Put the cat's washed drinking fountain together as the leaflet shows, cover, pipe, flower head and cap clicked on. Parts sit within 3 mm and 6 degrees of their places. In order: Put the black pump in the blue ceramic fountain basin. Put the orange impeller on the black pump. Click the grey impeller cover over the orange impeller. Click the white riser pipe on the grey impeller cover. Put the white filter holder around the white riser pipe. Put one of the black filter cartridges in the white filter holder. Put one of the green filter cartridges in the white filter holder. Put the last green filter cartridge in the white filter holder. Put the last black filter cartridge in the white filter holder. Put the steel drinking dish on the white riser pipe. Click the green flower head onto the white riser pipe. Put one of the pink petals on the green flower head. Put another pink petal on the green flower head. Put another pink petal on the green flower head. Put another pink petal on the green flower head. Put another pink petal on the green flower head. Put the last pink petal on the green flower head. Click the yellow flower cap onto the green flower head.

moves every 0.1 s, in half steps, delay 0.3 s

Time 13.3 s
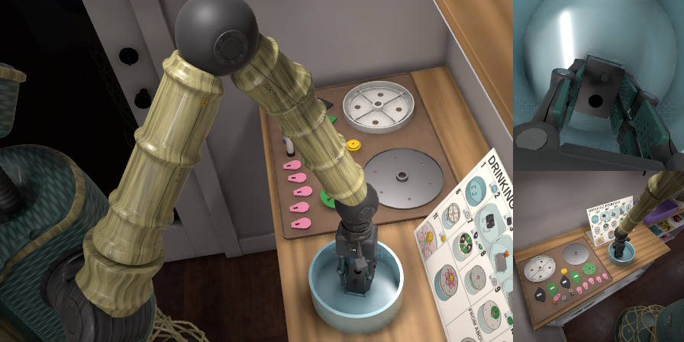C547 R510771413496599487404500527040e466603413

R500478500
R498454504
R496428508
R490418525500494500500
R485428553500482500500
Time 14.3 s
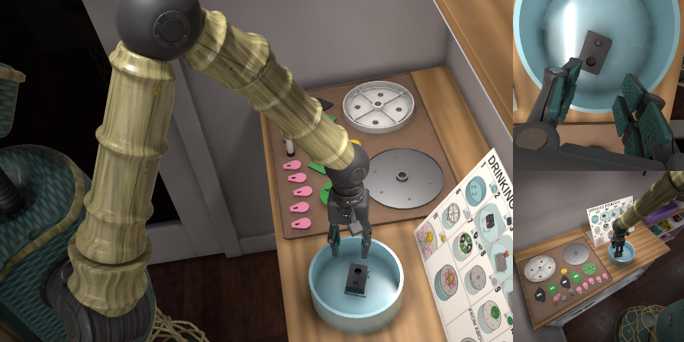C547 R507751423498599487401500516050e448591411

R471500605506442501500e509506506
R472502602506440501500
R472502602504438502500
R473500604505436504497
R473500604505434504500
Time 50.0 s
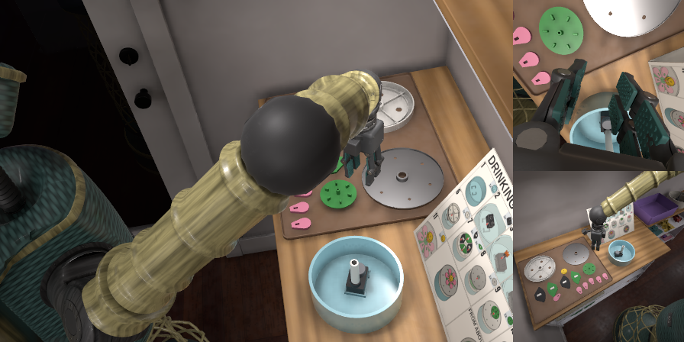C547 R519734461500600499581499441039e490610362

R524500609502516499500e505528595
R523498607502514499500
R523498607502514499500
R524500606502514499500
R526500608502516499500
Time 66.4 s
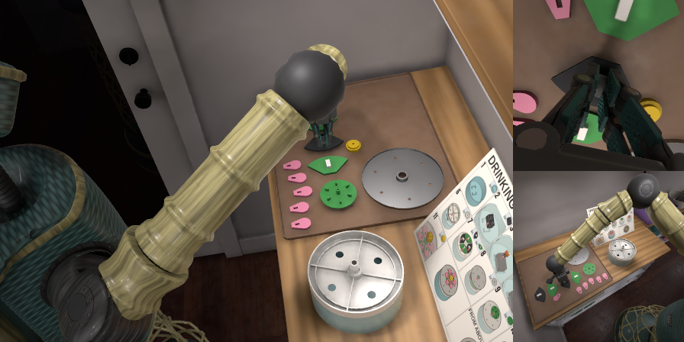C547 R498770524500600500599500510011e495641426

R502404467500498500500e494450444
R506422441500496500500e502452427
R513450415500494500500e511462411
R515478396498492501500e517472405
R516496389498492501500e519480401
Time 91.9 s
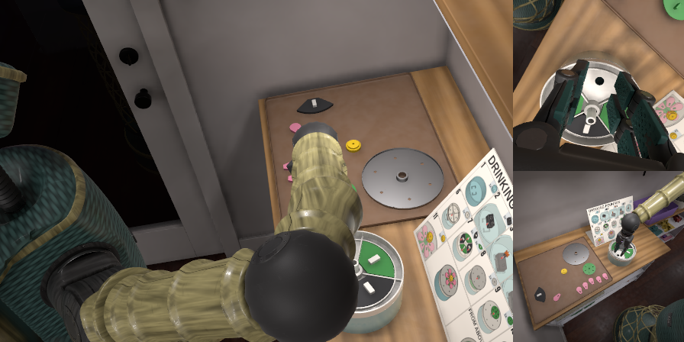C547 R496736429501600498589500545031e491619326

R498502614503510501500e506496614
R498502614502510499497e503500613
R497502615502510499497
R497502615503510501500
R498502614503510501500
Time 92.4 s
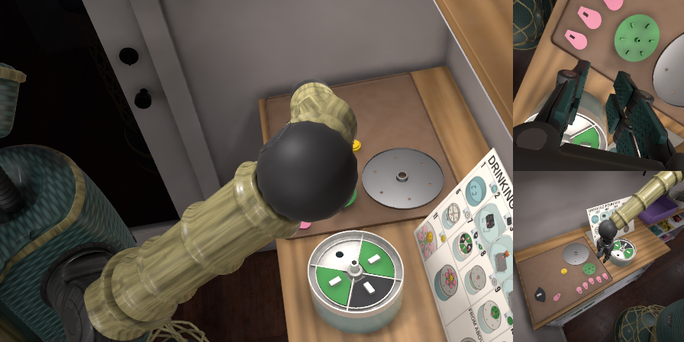C547 R495736460500600499593501538032e494614359

R497502612503510501500e494516600
R497502615502510499500e493522598
R498502614502510499500
R498502614502510499500
R498502614502510499497
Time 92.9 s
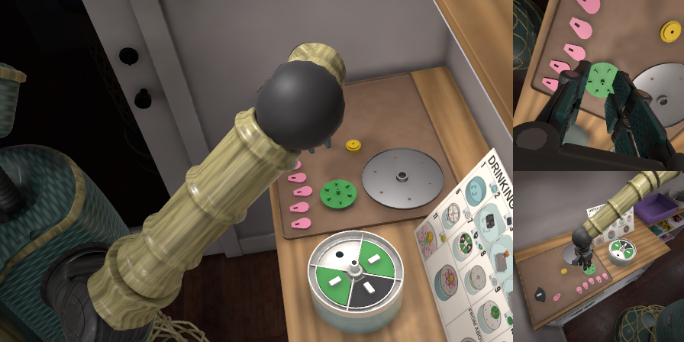C547 R494736490500600499596501529029e493616388

R497502612502510499500
R498502614503510501500e483540590
R498502614503510501500e483546588
R499504611502508499500e477548589
R499504611502506499500e471552591
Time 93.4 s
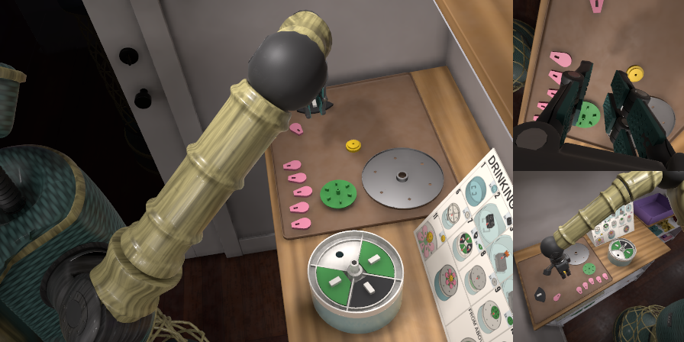C547 R494736521500600499598500520026e488623415

R497506612502506499500e468556590
R498518599502506499497e470560582
R499534582502506499500e475562571
R501554559e483560557
R502570539e493556543
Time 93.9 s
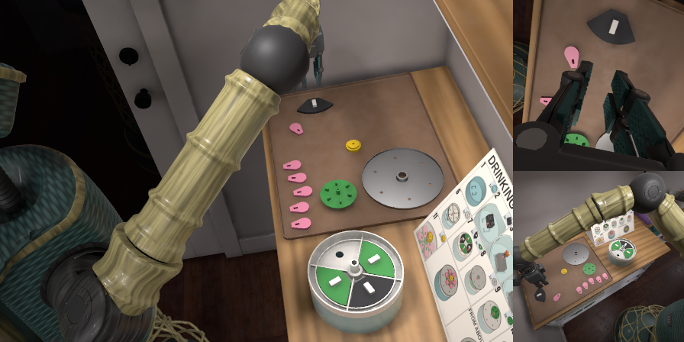C547 R493736551499600499599501513026e481637440

R503584519e502552528
R502588506e507544517
R502570499e507532510
R502544499e504520507
R500522500e501510504
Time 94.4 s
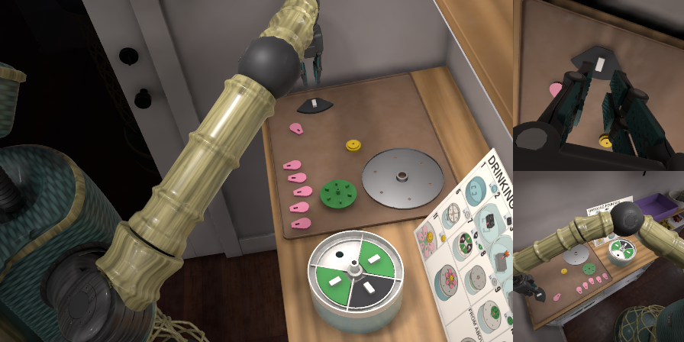C547 R493751566499600499599501511023e477653454

Re500502500
hold
hold
hold
R499510498
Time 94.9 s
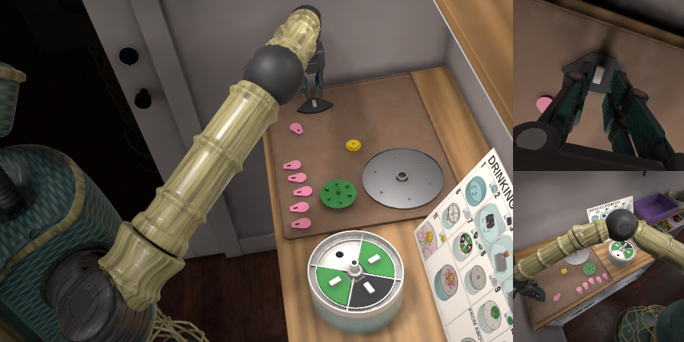C547 R493762566500600500599500510023e478659456

R499524498
R499536498
R500542500
R499538498
R499526498
R500512500
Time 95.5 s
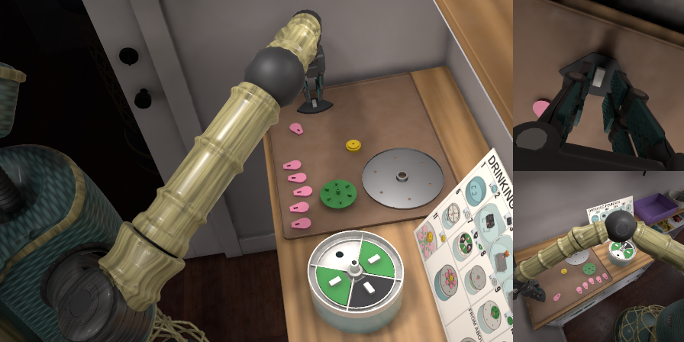C547 R493767566500600500599500510023e478661457

R500504500
hold
R500500500500500500477
hold
hold
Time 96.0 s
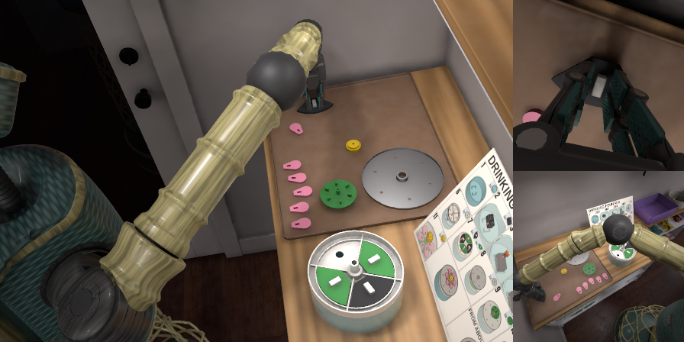C547 R493773566500600500599500511023e479664458

hold
hold
hold
R500484500
R500464500e502482489
R499434498e502468484
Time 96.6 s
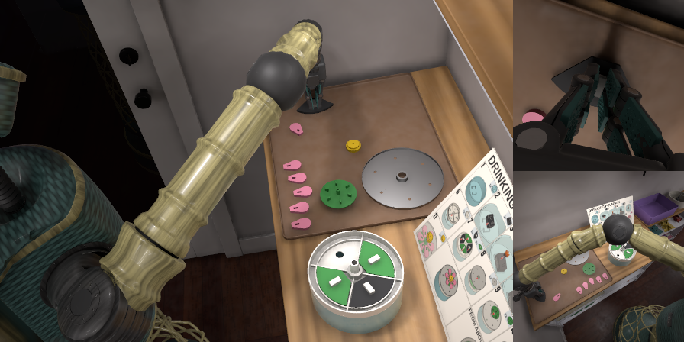C547 R493773566500600500599500511011e479664458

R499410496500502500500e497450478
R501400480500504500500e500434467
R503408457500508500500e507426452
R505436427500522500500e513420436
R507464405498538501500e514418426
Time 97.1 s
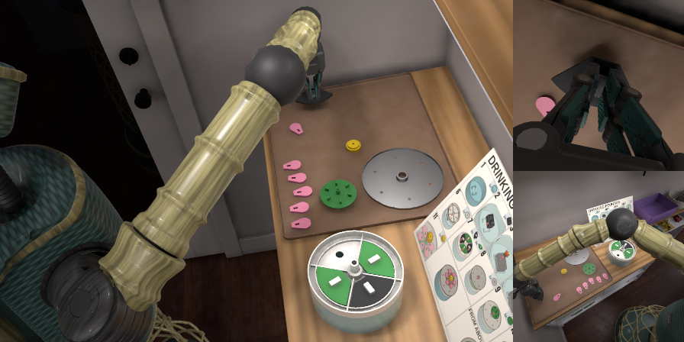C547 R493760566500600500600500510011e479657455

R506484393498548501500e511422426
R506496389498554501500
R507502387498558501500
R507500387499560503500
R507500387498564501500
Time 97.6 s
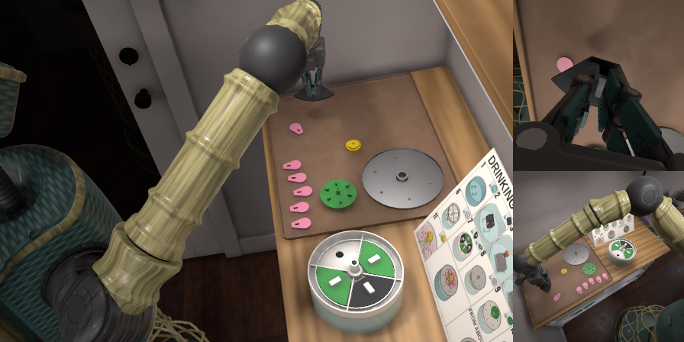C547 R495745546501600501599499484011e481635438

R507500387497568502500e480438441
R506500389498570501500e475442444
R508500389498572501500
R508500389498574501500
R507500390498574501500
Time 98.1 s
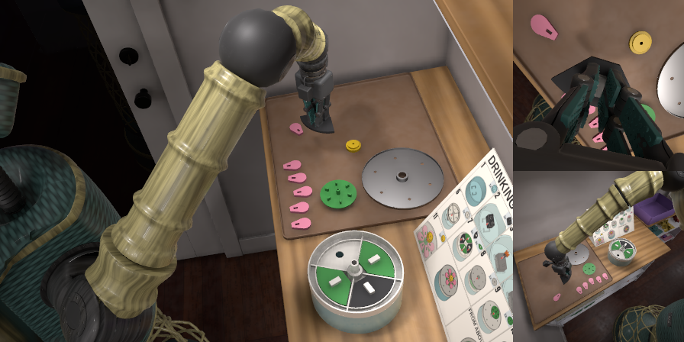C547 R496745515500600501574501433011e478616420

R507500390498574501500
R508500389498572501500e459454463
R508500389498570501500e460458464
R508500389498570501500e457462468
R507500390499568498500e457466471
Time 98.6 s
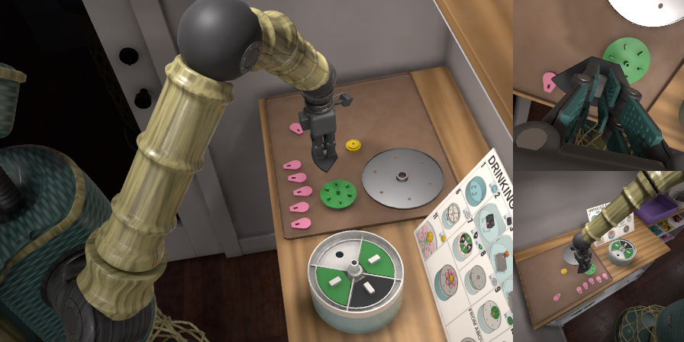C547 R498745485500600501514501401011e467601407

R505500391499564498500
R507498390498560501500
R509498391498556501500
R508500392497552499500
R506502393497548499500
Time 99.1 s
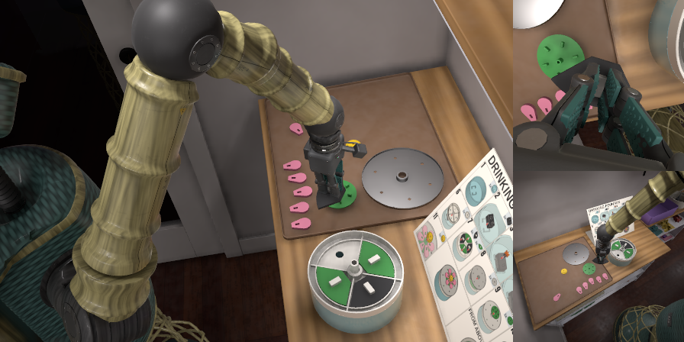C547 R500746455501600502451502413011e456591397

R506506407497540499500
R505514425499530498500e503496479
R504522452e514504488
R502524474498504501500
R501516490
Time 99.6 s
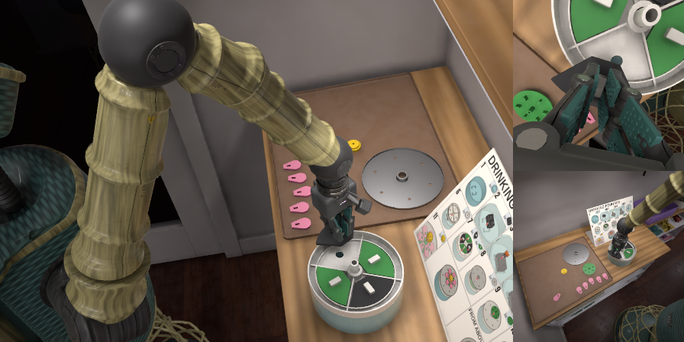C547 R502746426501600501417501445011e450586389

hold
hold
hold
hold
R498506501
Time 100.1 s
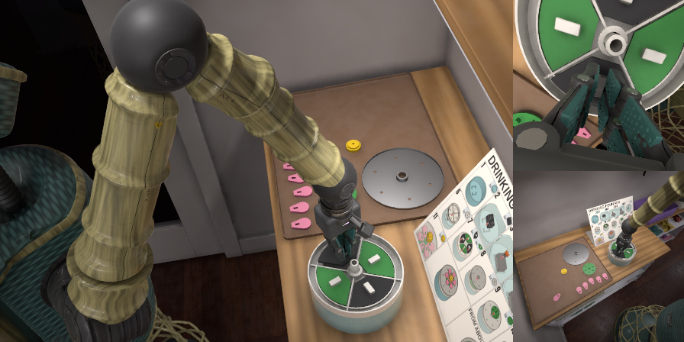C547 R502750419501600500413501451011e454587387

R498510501499500503500
R498512501
R500514500
R500512500
R498510501
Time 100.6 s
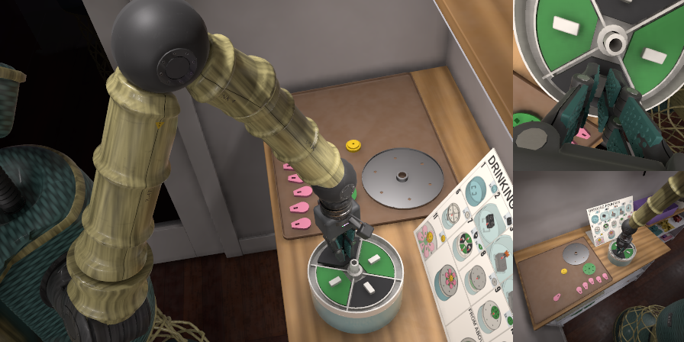C547 R502751419500600500413500451011e455587388

hold
hold
hold
R500500500501500502510
hold
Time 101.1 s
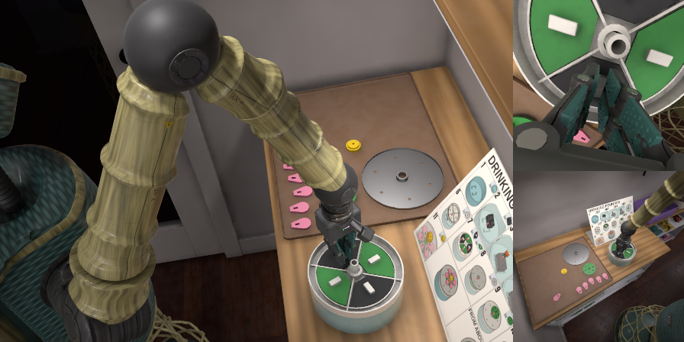C547 R502754419500600500413500451011e457589390

hold
hold
R498498501
R500486500
R499470498
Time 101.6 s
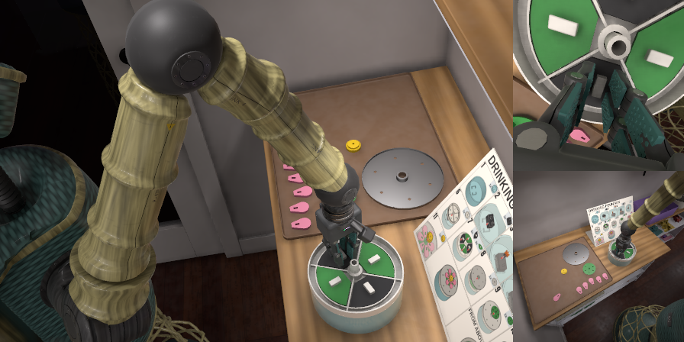C547 R502754419499600500413499451021e458589389

R499446496
R502434489499500498510
R515446468
R525470450499500498510e490488449
R526488452e504496455
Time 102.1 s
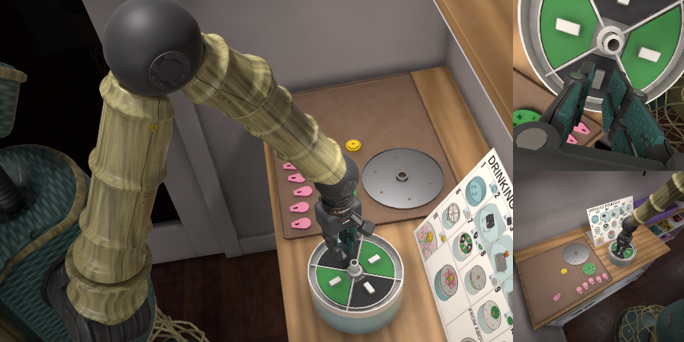C547 R502746418499600500413500451021e453586385

R519496463e504500473
R508496483e502500492
Re498498501
R498500501
hold
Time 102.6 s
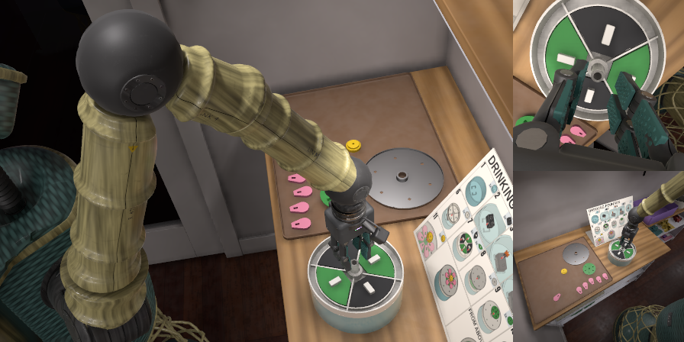C547 R508740408500600500413500451036e449583374

hold
hold
R501486504
R507474514
R519470540500496500500
